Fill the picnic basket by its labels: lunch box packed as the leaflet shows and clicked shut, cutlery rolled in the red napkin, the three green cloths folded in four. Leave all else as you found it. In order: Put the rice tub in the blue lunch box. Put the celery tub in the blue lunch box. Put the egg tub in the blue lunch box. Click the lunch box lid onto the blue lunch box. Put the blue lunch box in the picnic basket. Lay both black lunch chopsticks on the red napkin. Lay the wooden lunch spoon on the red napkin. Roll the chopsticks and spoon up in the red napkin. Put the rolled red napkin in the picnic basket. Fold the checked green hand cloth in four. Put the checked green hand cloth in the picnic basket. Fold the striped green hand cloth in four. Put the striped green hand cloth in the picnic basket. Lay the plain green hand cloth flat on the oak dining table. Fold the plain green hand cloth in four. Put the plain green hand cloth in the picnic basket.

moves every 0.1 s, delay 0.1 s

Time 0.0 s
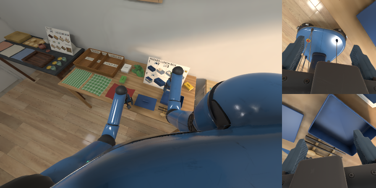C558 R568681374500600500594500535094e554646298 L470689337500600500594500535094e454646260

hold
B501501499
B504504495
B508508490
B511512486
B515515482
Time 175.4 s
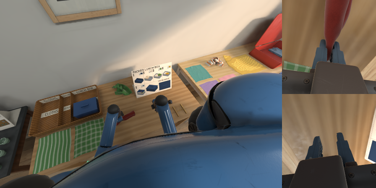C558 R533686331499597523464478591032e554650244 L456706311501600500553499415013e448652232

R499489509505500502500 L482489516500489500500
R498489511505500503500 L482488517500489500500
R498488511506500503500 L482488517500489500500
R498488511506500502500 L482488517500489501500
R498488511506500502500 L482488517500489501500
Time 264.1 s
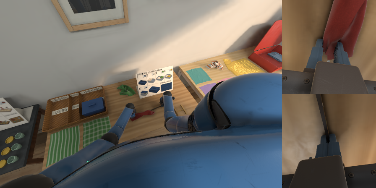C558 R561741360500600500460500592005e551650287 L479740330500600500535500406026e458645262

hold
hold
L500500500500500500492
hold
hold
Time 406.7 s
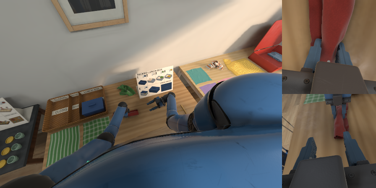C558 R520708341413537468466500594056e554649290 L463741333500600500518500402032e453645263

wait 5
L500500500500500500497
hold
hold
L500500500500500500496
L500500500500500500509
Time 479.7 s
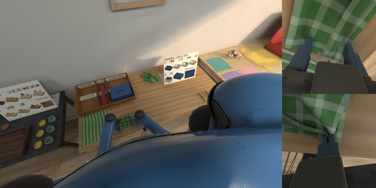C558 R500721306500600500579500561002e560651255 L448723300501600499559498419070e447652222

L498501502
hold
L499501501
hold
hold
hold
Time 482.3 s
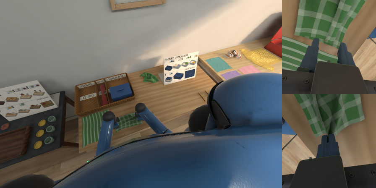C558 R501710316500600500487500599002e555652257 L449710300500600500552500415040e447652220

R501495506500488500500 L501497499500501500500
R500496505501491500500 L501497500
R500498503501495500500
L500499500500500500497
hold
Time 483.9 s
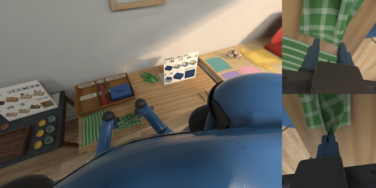C558 R501701320500600500473499596002e553652260 L450708300500600500551500414037e447652220

R499495501
hold
R500500500
hold
hold
L506498502501501497500
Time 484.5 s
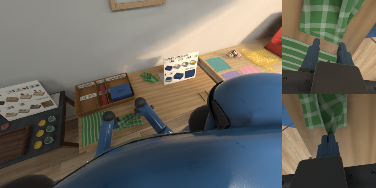C558 R501699320500600500473500596002e552652260 L450708300500600500551500414037e447652220

L513497505503501493500
L516497506504501491500
L518497507505502490500
L520496508506502489500
L521495508506502487500
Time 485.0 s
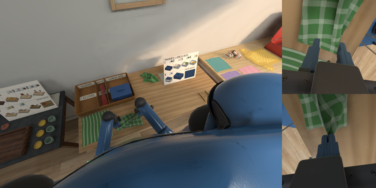C558 R501699320500600500473500596002e552652260 L456707303513599506549499413037e447652219

L522494508506502486500
L523494509507501486500
L523494509507502487500
L522494509506502487500
L520494508506501488500
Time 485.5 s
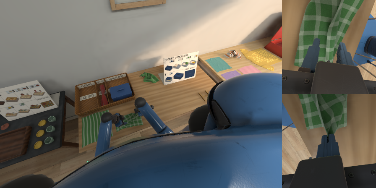C558 R501699320500600500473500596002e552652260 L469704307537591517545498411037e448652217

L518495507505501489500
L516497506504502491500
L514499505504502493500
L512503504503501495500
L510508504501500498500
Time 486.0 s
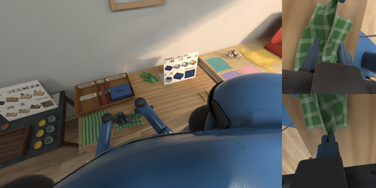C558 R501699320500600500473500596002e552652260 L479702311554581523542498409037e448652218

L510511504
L511513503
L510513503
L509512503
L505507502
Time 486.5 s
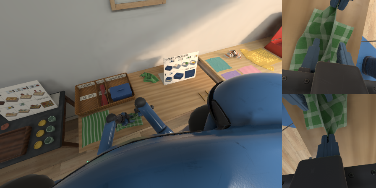C558 R501699320500600500473500596002e552652260 L484708313555580524542498409037e447652220

hold
hold
L500500500500500500494
hold
L500500500
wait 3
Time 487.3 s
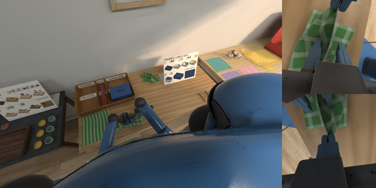C558 R501699320500600500473500596002e552652260 L486711314555580524542498409031e447652221

L500500500500500500492
hold
L500500500500500500493
L500501500
L500501500500500500492
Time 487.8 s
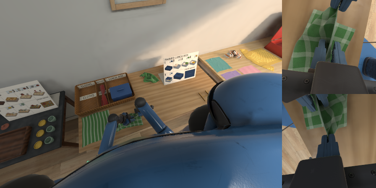C558 R501699320500600500473500596002e552652260 L486711314555580524542498409016e447652221

hold
L501500500500500500504
hold
L500500500
hold
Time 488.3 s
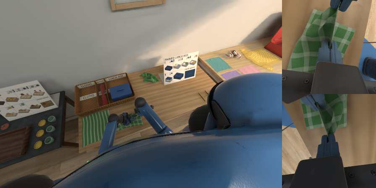C558 R501699320500600500473500596002e552652260 L486711314555580524542498409005e447652221

hold
hold
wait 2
L496503498499499503500
L493506497498498505500
L492507496498498506500
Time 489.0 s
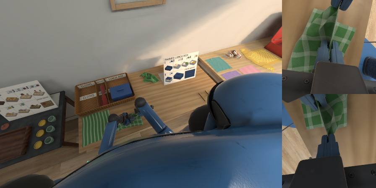C558 R501699320500600500473500596002e552652260 L485712314554581524543498410008e447652221

L491507496498498506500
L491507496498498506500
L492506496498498506500
L492506496498498506500
L492506496497498506500
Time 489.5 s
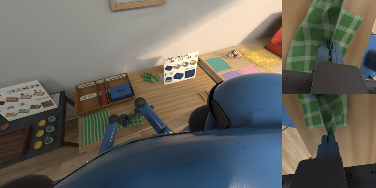C558 R501699320500600500473500596002e552652260 L480716312543588522547500412008e447652220

L492506495496498507500
L492506495496498508500
L492505496496498508500
L493505495495498508500
L493504495495498508500
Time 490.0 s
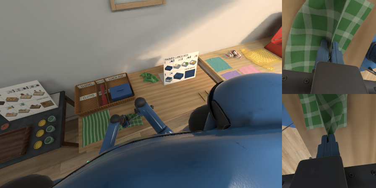C558 R501699320500600500473500596002e552652260 L476719309529594517550500414008e447652221

L493504495495498509500
L492504495495498509500
L492503495495498508500
L493502495495498507500
L493502495496498506500
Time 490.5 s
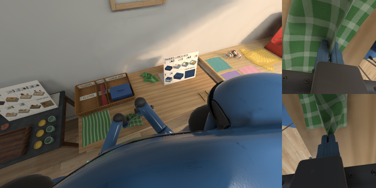C558 R501699320500600500473500596002e552652260 L472721306514599509553500415008e447652223

L492502494496498506500
L492501494496499506500
L493501494497499505500
L493501495497499505500
L495500496
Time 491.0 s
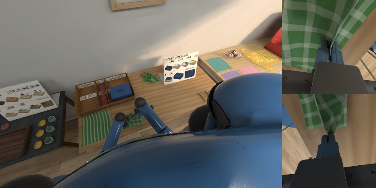C558 R501699320500600500473500596002e552652260 L468722303503600502556500417008e447653225

L499500499499499501500
L500500500
hold
hold
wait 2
L497500497
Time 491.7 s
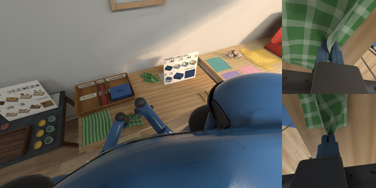C558 R501699320500600500473500596002e552652260 L466722302500600500557500418008e447653226

L494500494500499500500
L492500491500498500500
L491499490500498500500
L490499489500498500500
L490499490500498500500
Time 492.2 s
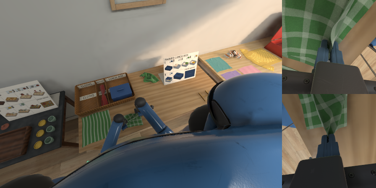C558 R501699320500600500473500596002e552652260 L463722299500600500559500419008e446652221

L491500492
L493500493500499500500
hold
L499500499
hold
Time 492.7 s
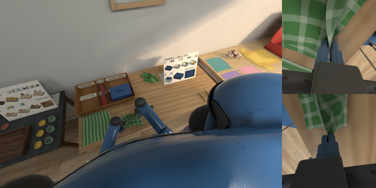C558 R501699320500600500473500596002e552652260 L459722295501600500561500421008e446652217

hold
L500500499500500501497
hold
L500499500500500500500
hold
L500500500500500500505
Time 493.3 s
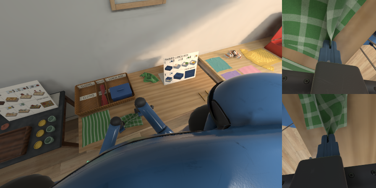C558 R501699320500600500473500596002e552652260 L459722295500600500561500421002e446652217

hold
hold
hold
L500499500500500500495
hold
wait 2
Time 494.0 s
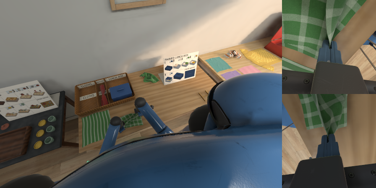C558 R501699320500600500473500596002e552652260 L459722295500600500561500421004e446652217

hold
hold
hold
R501503499502500501500 L497498501503502501500
R502507497505499502500 L494496502505504503500
R503508495508499502500 L493495502507506504500
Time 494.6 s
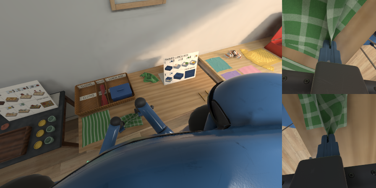C558 R501700320499600502473498596002e553652259 L458722295499600502560502420002e446652216

R503508495510499502500 L492494502509507504500
R502510495510498503500 L491493503510508505500
R502511495511498504500 L491492504510509506500
R502512494511499504500 L492492504510509506500
R501512494511499504500 L492492504510508505500
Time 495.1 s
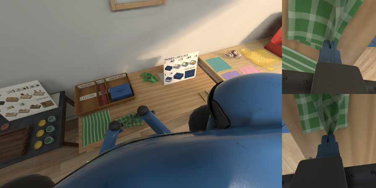C558 R502706317493597521471478593002e565650249 L453718297491597521545522414002e443650206

R501511494511498503500 L493493504510508505500
R501510494510499503500 L494493504509507505500
R500509494508499503500 L496494503508506504500
R500508495507499502500 L497497501507505503500
R501508495506500502500 L498500499507504503500
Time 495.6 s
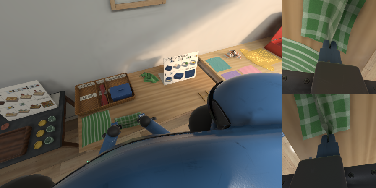C558 R502712314487591538471459587002e575646247 L450714299487592538531540414002e442648198

R502508494506501502500 L500502498507502503500
R502507493508501502500 L501505495509501503500
R502507492509501503500 L502506494511502503500
R503508491510501504500 L502507494511502503500
R503507492510501503500 L502506494511502503500
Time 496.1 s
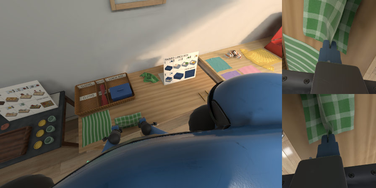C558 R503716310484584552475446580002e584644251 L450716297484583554524556421002e435645192

R503507493508501502500 L502506494509502503500
R502506494506501502500 L502505495507502502500
R501503496 L501503498504501501500
R500501499501500501500
hold
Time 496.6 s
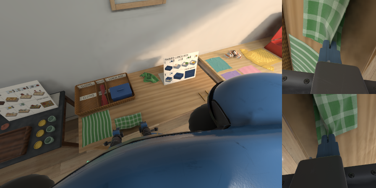C558 R505719307482577561478436573002e588643257 L451719294482575564520567428002e430643190

hold
hold
hold
R500496501502500500500 L499496501503499501500
R499492503504500501500 L499492503506499502500
R499490505505499502500 L498490504507499502500
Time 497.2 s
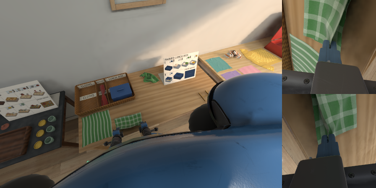C558 R504719308481576562478435573002e588643257 L451718295481573565520568429002e430643190

R499488506506499502500 L498488505508499502500
R498487506507499502500 L498487505509499503500
R498488505507498502500 L498488505508499503500
R499489505506498502500 L498489504507499502500
R499491504504499502500 L499491503506499501500
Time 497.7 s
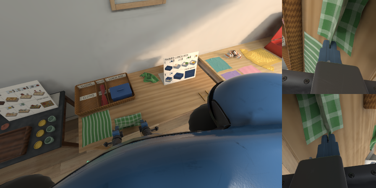C558 R504712311477568570479426564002e590642259 L450712297477562575518578440002e426642191

R499495502503500501500 L499495502504499501500
R500498501
hold
hold
hold
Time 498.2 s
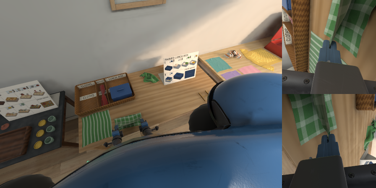C558 R503710312475564573480423561002e591642259 L450710298475557578517582445002e424642192

hold
R501502498498500499500 L501501498499500500500
R502504495496500498500 L501503496498500499500
R503505493494501498500 L501505495497501499500
R503506492494501498500 L501506495497501499500
R503506492494500498500 L501506494497501499500
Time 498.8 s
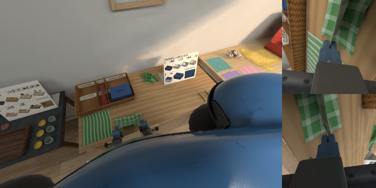C558 R505712309478570568478429567002e591642259 L450712296477561576518580442002e424642191

R503506492493500498500 L501506494497501499500
R503505493494501498500 L501506495497500499500
R503504495496501499500 L501505496
R502502497498500499500 L501502497499500500500
R501501499
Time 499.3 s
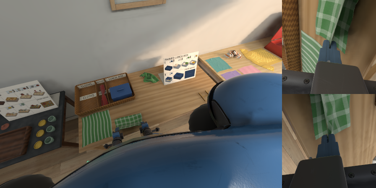C558 R506715306480576561477435573002e591641258 L451714294478564574519577439002e423642191

L500500500
hold
hold
R500501500499500500510 L500500500500500500510
R500502500499500500513 L500501499500500500513
R500502500499500499500 L500502499
